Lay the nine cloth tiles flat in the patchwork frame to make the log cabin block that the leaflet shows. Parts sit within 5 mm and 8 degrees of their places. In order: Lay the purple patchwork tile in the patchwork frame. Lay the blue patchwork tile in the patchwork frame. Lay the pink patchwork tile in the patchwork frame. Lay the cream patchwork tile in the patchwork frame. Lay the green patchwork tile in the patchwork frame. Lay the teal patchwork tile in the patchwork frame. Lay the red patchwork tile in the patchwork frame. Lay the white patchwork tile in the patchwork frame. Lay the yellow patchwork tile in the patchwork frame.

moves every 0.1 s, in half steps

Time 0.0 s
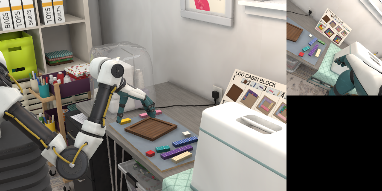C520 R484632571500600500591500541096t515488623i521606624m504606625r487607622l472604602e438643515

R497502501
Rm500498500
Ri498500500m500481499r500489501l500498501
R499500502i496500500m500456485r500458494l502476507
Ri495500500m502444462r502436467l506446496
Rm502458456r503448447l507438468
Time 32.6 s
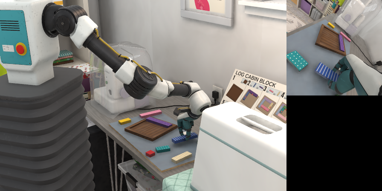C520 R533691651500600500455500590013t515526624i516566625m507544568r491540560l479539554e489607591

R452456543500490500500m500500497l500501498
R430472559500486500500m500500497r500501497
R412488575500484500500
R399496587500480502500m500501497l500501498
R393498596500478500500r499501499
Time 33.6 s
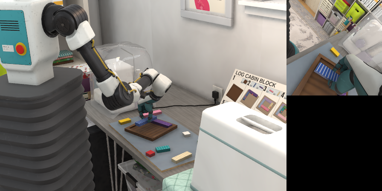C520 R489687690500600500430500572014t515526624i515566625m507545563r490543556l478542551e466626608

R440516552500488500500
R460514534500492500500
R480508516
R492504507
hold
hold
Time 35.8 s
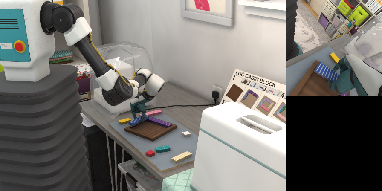C520 R482689696500600500426500567014t515526624i515566625m507545563r490543556l478542551e466623614

hold
hold
R498504499
R500508500500502500500
R500510500
R498512499
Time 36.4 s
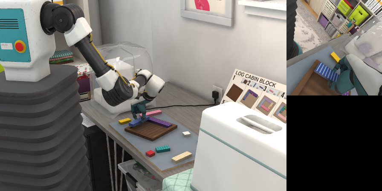C520 R482690696500600500427500568014t515526624i515566625m507545563r490543556l478542551e466623614

R498512499
R498512499
R501508504
R503504505t502511498
R503504503
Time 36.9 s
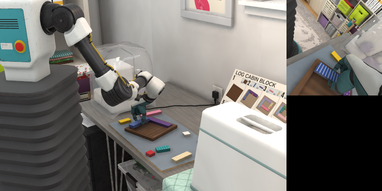C520 R482692696500600500427500568014t515526624i515566625m507545563r490543556l478542551e465624615

R500506500
R497508501
R497508501
R497506503
R497504503
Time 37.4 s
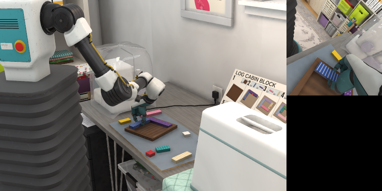C520 R483694696500600500427500568014t516527624i515566625m507545563r490543556l478542551e465624616

hold
R497502501
hold
hold
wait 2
R495502503
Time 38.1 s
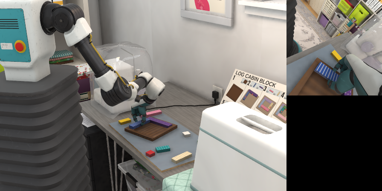C520 R482694696500600500427500568014t516526624i515566625m507545563r490543556l478542551e465624616

hold
hold
hold
Rt501509498i501493499
Rt500503500i500498500
Rt500499500i500501500
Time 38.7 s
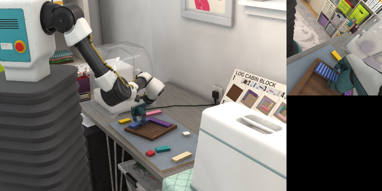C520 R482694697500600500427500568015t516526625i515566625m507545563r490543556l478542551e464624616

Rt500497500i500503500
Rt500496500i500505500
Ri500504500
R500500500i500502500m500500501r500500501l500500501
Ri500501500m500499505r500497503l501498503
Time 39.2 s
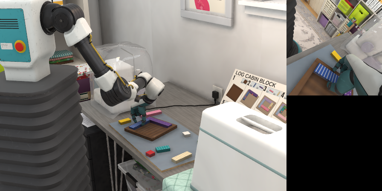C520 R482694697500600500427500568022t516521625i515571625m507545563r490543556l478542551e464624616

Ri500501500m500498507r500498506l501497504
Ri500502500m500499507r500500504l501498506
R498500499m499500506r500500503
R498490499r500500502l500500503
R499478502m500501503r500500502l500500502
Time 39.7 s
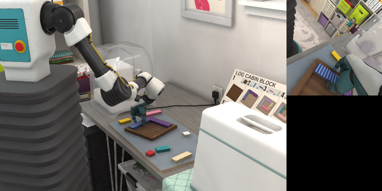C520 R482693697500600500427500568022t516521625i515573625m506543573r490541562l479539558e465624616

R504468514500504500500r500500502l500500502
R509464530500508500500m500500501r500500502
R519476554500514500500
R526490577500522500500r500499502
R531504600500528500500
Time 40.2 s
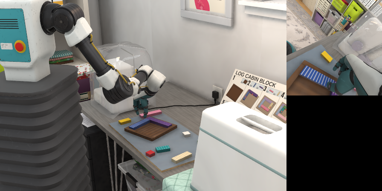C520 R486686706500600500434500575023t516521625i515573625m506543574r490541565l478539560e466624623

R536508612500532500500
R537514610501530498500
R531520594501526498500
R523520568501520498500
R513516544501514498500
